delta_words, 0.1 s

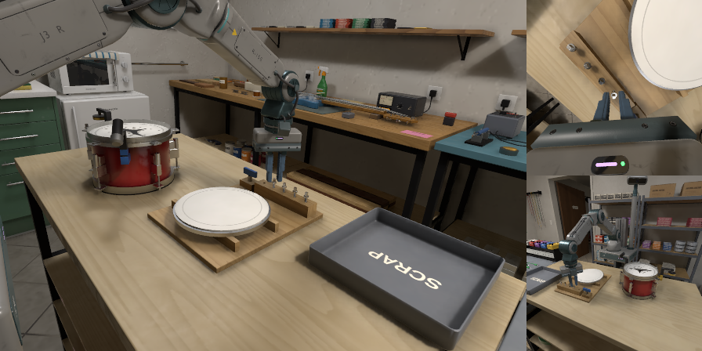R 45 308 764, 1 100 0, -98 0 -19, 16. Base. Camera 381, 2 37 93, 100 -6 0

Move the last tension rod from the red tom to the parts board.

R down 1 B500500500
